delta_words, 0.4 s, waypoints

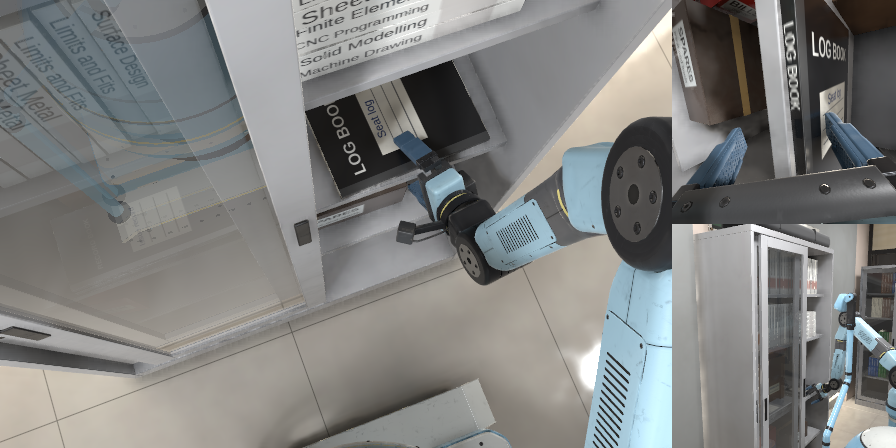R 118 1078 357, -43 55 72, -28 -83 47, 94. Camera 1057, 0 97 24, 100 0 0

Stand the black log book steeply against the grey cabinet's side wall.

R right 16 down 6 near 41 tipnear 1 tipright 1
